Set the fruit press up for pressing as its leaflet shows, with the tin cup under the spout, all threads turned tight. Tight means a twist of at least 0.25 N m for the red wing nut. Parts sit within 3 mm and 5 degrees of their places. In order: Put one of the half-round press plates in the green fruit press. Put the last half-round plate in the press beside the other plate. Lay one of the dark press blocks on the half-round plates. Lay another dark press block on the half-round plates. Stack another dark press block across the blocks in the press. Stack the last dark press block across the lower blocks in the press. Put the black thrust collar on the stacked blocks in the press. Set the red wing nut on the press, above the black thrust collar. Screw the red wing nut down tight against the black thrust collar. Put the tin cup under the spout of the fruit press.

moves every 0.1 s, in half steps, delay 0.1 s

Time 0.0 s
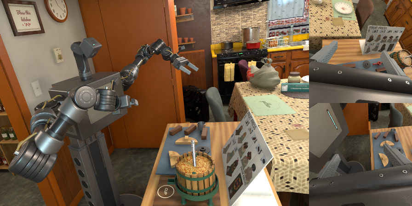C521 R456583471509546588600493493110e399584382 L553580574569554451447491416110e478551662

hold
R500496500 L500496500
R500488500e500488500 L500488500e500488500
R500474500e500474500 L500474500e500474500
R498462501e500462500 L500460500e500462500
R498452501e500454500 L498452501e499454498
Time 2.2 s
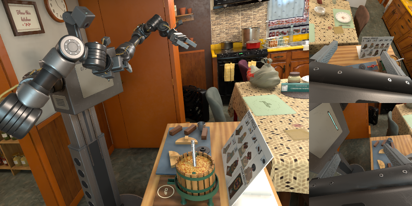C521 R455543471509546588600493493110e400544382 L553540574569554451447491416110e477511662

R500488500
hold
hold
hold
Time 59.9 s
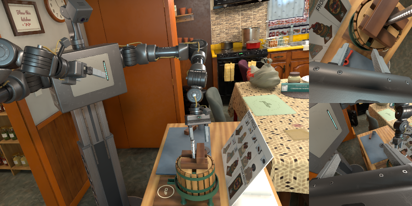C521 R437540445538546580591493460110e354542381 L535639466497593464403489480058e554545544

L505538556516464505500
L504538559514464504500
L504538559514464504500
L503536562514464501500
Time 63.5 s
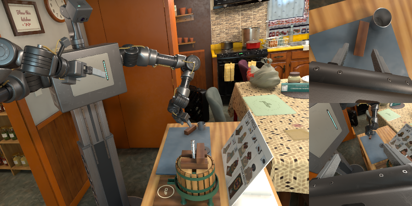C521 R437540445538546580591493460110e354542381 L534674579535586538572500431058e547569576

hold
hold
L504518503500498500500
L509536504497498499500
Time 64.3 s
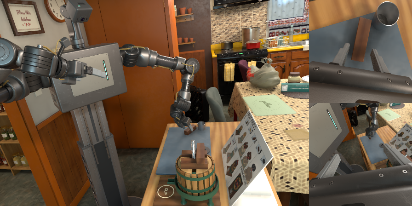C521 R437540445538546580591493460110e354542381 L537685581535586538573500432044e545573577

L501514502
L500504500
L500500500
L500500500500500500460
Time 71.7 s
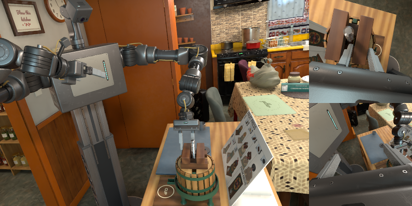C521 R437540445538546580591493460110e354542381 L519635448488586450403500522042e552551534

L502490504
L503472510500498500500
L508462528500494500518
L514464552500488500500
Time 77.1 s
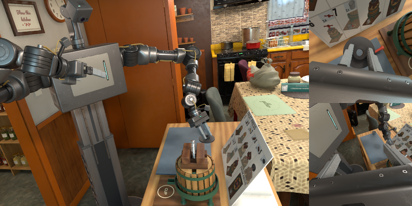C521 R437540445538546580591493460110e354542381 L552650495532585458419500441034e551555575

L488422416500524500500e514468445
L482424419500526500500e512468446
L476424420500526500500e511468444
L472424420499524498500e511464440
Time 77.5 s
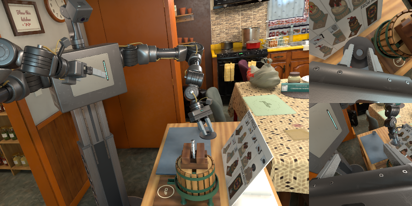C521 R437540445538546580591494460110e354542381 L549634478524585453410500456034e554548563

L467422420497524499500
L462426423500524500500
L457428423500524500500
L451432424500524500500
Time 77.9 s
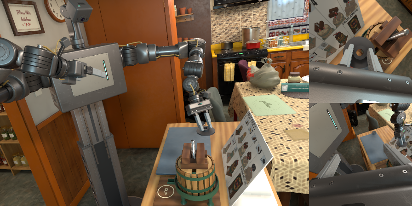C521 R437540445538546580591493460110e354542381 L543621464516585449405500470034e555543554

L446436422500522500500
L442448424500520500500
L443476435498518501500e489482427
L449502446498514501500
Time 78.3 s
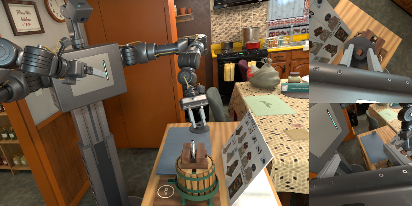C521 R437540445538546580591493460110e354542381 L531608446507585448401500487034e553535534

L466522466498508501500
L483526484500504500500
L494518497
hold
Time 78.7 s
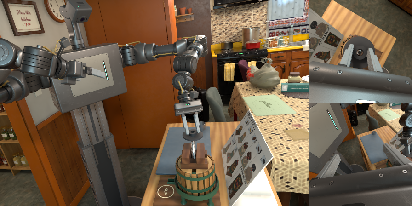C521 R437540445538546580591493460110e354542381 L525611440504585447400500492034e552537529

hold
hold
hold
L500508500
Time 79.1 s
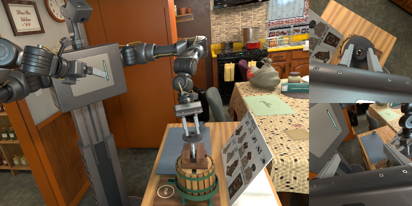C521 R437540445538546580591493460110e354542381 L525612440504585447400500493034e552538528

L500518500497500499500
L498524501
L498524501
L498526501
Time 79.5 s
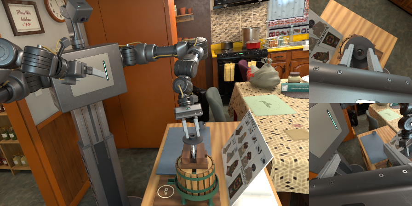C521 R437540445538546580591493460110e354542381 L525616439504584446400500493034e552541528

L500524500
L498526501
L498526501
L500526500
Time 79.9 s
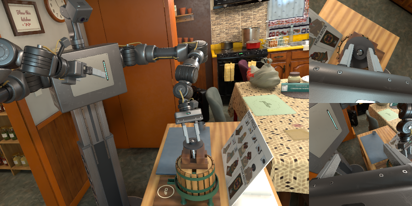C521 R437540445538546580591493460110e354542381 L525621439504584446400501493034e552544528

L501524502
L500520500
L498516501
hold
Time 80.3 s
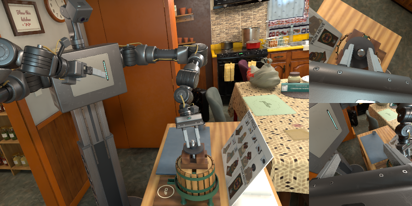C521 R437540445538546580591493460110e354542381 L525627439504584446400500492034e551548528

hold
hold
L500500500500500500516
hold
hold
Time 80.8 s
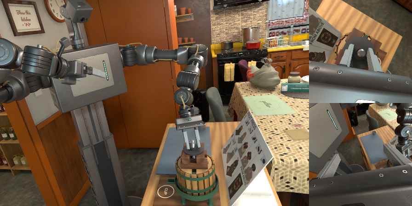C521 R437540445538546580591493460110e354542381 L525628439504584446400500493039e551549528

hold
hold
hold
L500490504
L499472512
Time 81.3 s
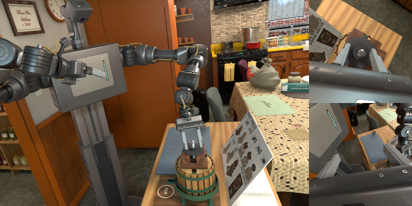C521 R437540445538546580591493460110e354542381 L525628439504584446400500493050e551549528

L504464529504500500512
L510472553512500501500
L518496577520500503500e510470536
L524528593529500503500e509484534
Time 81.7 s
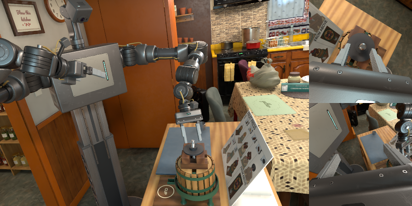C521 R437540445538546580591493460110e354542381 L526622447504587451400500492062e553543534

L529554598533500503500e504500525
L527572590533500503500e503510514
L524584580531498504500e499520503
L520592573529498503500e497534499
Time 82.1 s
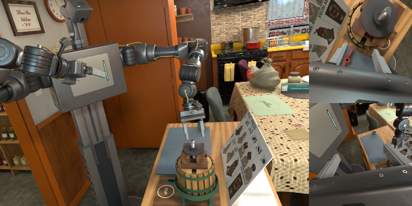C521 R437540445538546580591493460110e354542381 L532634466502596471400500492062e554545538

L519594567526500502500
L517596563523500501500
L517596559521500500500
L516596557519500501500
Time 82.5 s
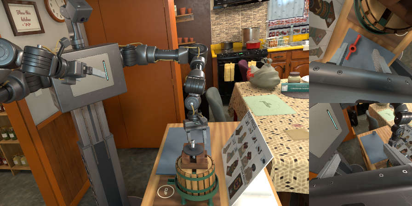C521 R437540445538546580591493460110e354542381 L535651478500599486400499492062e553551537

L514590552516500501500
L512580539512498501500
L509566529
L504548516502500499500
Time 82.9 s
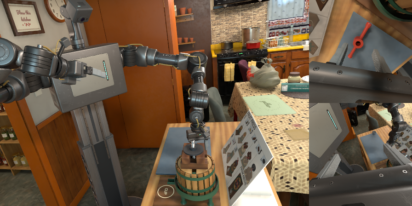C521 R437540445538546580591493460110e354542381 L538670488499600498400499491062e551562536

L502530508
hold
L500502500
hold
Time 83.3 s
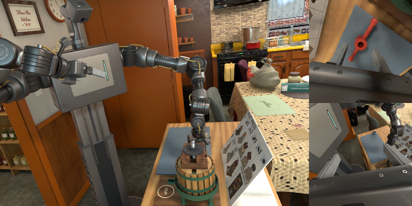C521 R437540445538546580591493460110e354542381 L539677491500600499400500491062e549566535

hold
L500516500502500499500
L499534498
L499546498
